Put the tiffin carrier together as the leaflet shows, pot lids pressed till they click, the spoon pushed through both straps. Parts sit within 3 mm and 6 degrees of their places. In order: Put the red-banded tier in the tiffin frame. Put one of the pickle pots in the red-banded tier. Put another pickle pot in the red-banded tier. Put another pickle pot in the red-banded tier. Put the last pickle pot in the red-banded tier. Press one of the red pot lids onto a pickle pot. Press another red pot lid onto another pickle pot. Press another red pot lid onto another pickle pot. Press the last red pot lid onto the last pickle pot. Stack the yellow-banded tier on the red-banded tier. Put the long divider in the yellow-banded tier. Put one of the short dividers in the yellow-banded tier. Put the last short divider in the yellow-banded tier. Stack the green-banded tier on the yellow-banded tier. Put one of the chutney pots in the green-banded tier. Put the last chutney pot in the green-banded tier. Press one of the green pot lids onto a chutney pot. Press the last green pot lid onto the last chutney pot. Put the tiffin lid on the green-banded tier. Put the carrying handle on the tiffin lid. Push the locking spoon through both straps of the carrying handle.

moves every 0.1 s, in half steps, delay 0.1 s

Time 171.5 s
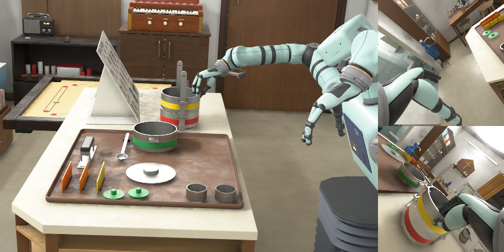C519 R514632725466593486415464463000t512533604i520544606m505544605e620597755 L576592516500600499585501552081t513510603i518411604m503410605e659581505

R502496499500500500500t501511496i499494497m500495497
R502494499t500501500i500499500m500499500
Rt500499500i500501500m500501500
Rt499499500i500502500m500502500
Rt500499499i500502499m500502499
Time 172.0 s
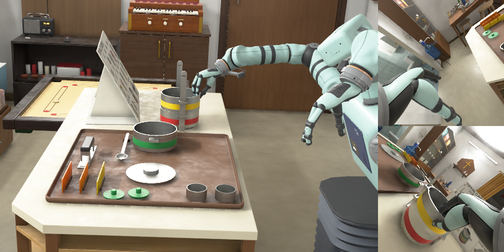C519 R514632725467593486414464463002t512530605i520546606m505545606e619597755 L576592516500600499585501552081t513510603i518411604m503410605e659581505

Rt500498500i500503500m500503500
Rt500493499i500508500m500508500
Ri500507500
Rt501496500
Rt501499500i500502500
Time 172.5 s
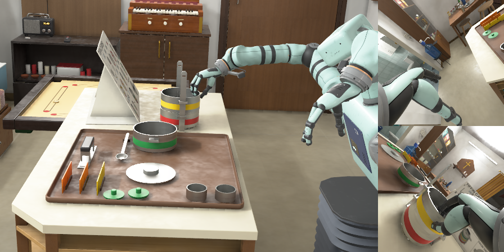C519 R513632725466593486415464463016t512525604i520553605m505552605e619597755 L576592516500600499585501552081t513510603i518411604m503410605e659581505

hold
Rt500501500
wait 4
R503470500
R503444493
R506444464500504497500
R508456433501510494500
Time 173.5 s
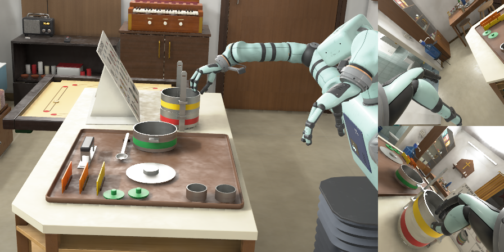C519 R514626724467593486415464463016t513525604i520554605m505554606e619596754 L576592516500600499585501552081t513510603i518411604m503410605e659581505

R508472408501512492500
R507488397500514490500e449524497
R500500394499516491500
R494504391500514493500
R486510394501514492500
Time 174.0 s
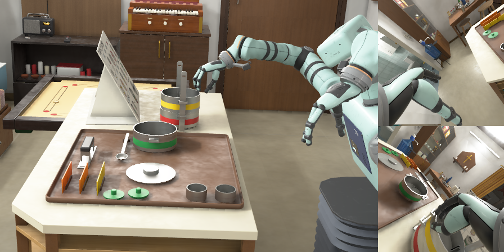C519 R516621700473596491408471473016t513525604i520554605m505554606e609601753 L576592516500600499585501552081t513510603i518411604m503410605e659581505

R478516397500516490500
R470522399500516490500
R466524401501514492500
R465526402501514492500
R464526405501514492500
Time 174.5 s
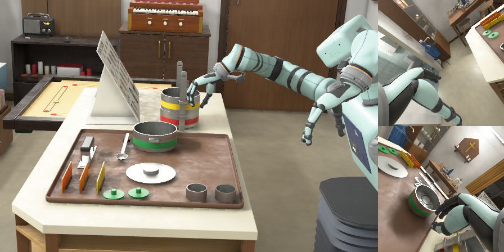C519 R511627672480598496403480485016t513525604i520554605m505554606e581608738 L576592516500600499585501552081t513510603i518411604m503410605e659581505

R467524416500512493500
R473520428500510493500
R480514448499508496500
R487510465499506498500
R494506482499504498500
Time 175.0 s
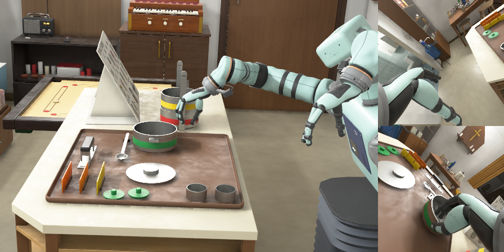C519 R504633649487599500401487496016t513525604i520554605m505554606e565610717 L576592516500600500585501552081t513510603i518411604m503410605e659581505

R498500494
hold
hold
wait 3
R502498503
hold
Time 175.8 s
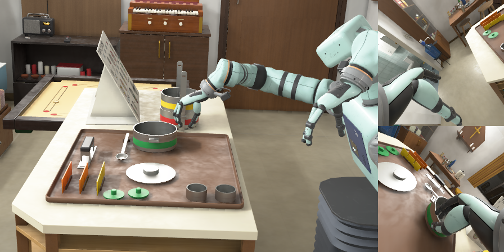C519 R503634647488599500401488498016t513525604i520554605m505554606e563610714 L576592516500600500585501552081t513510603i518411604m503410605e660581505

hold
hold
B502502500
B506507500
B513515500
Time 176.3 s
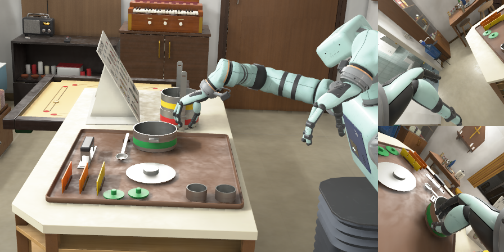C519 R503634647488599499401488498016t513525604i520554605m505554606e563610714 L576592516499600499585501552081t513510603i518411604m503410605e659581505

B521524500
B527531500
B533537500
B537542500
B540545500
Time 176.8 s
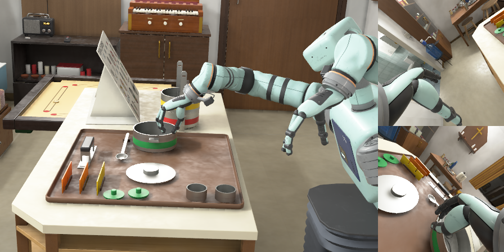C519 R489634630488599499401488498016t513525604i520554605m505554606e551610699 L561592499500600499585501552081t513510603i518411604m503410605e647581490

B543548501
B544549501
L502498499 B543549500
B541547500
B538544500
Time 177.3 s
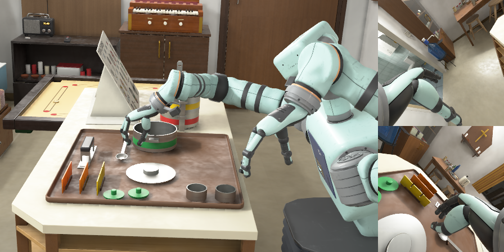C519 R466634602488599500401488497016t513525604i520554605m505554606e529610672 L539592471500600500585500553081t513510603i518411604m503410605e625581464

B534539500
B530533500
B524526501
B517519501
B509511500
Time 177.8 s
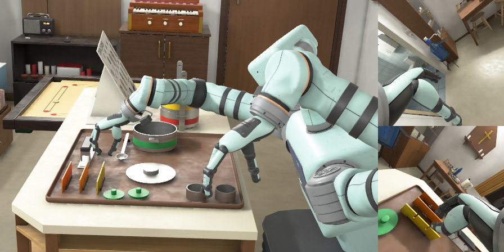C519 R450634583488599500401488497016t513525604i520554605m505554606e512610652 L523592452500600500585500553081t513510603i518411604m503410605e608581444

hold
hold
hold
hold
hold
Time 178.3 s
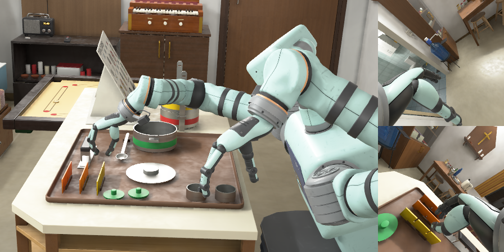C519 R450634582488599499401488497016t513525604i520554605m505554606e509610649 L523592451499600499585501553081t513510603i518411604m503410605e606581441

hold
hold
hold
hold
hold
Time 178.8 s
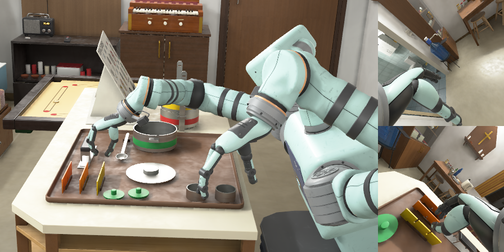C519 R449634582488599499401488497016t513525604i520554605m505554606e509610649 L522592451500600500585501553081t513510603i518411604m503410605e606581441

R504514502
R506528505
R506528505
R506520505
hold
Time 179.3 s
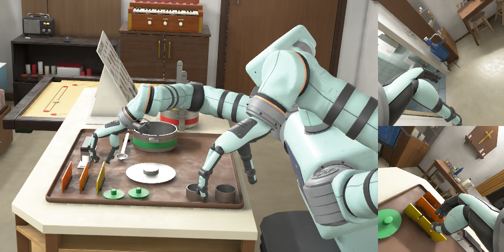C519 R450640582488599499401488497016t513525604i520554605m505554606e510613650 L522592451500600500585500553081t513510603i518411604m503410605e606581441

hold
hold
R501498502
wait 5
R503496500
hold
hold
R496510498
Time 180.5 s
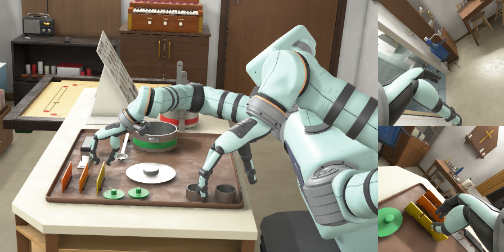C519 R450640582488599499401488497016t513525604i520554605m505554606e510613651 L522592451500600500585501553081t513510603i518411604m503410605e606581441

R492524496
R496530498
R500528500t500502500i500497500m500497500
R501520502t500504500i500494500m500494500
R503510500t500504500
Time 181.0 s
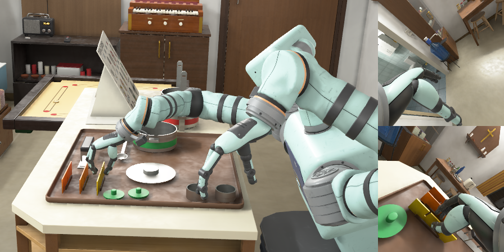C519 R449648582488599500401488497015t513526604i520553606m505553606e509617650 L522592451500600500585500553081t513510603i518411604m503410605e606581441

R504504502t500504500i500494499m500494499
R502502503t500504500i500494499m500494499
Rt500504500i500495500m500495500
Rt500504500i500496500m500496500
R503496500t500501500i500499500m500500499
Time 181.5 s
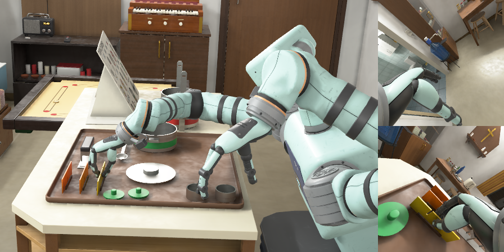C519 R449649582488599500401488497001t513531605i520545605m505544605e509618650 L522592451500600500585501553081t513510603i518411604m503410605e606581441

Rt501510496i499497498m500496497
R503494500t502520491i498493496m499492495
R503472500t503525487i497489494m499488493
R503448505t503523489
R513436525
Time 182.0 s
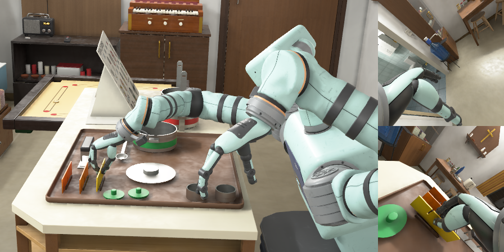C519 R449646582488599500401488497000t513534603i520544605m504544604e509617650 L522592451500600500585500553081t513510603i518411604m503410605e606581441

R522434548i496488495
R533442570500498500500
R539454585
R540460591
R541460589502498499500
